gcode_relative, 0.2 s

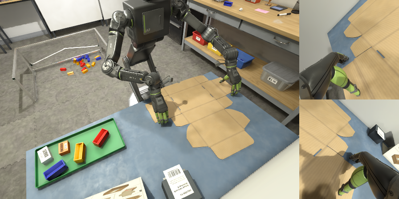R 584 -244 21, -13 1 -99, 99 -9 -13, 96, tips 15 -12 123, 21 106 124, 4 107 124, -13 107 122, -28 104 102. L 634 236 22, -12 1 -99, -99 9 13, 96, tips 15 13 123, 21 -106 124, 4 -107 125, -13 -107 121, -28 -105 102. Base. Camera 1045 -552 760, -60 31 -74, 50 87 -4

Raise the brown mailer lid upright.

T1 G91 G1 X-4.5 Y0.4 Z0.2
T2 G91 G1 X-4.8 Y0.4 Z0.0
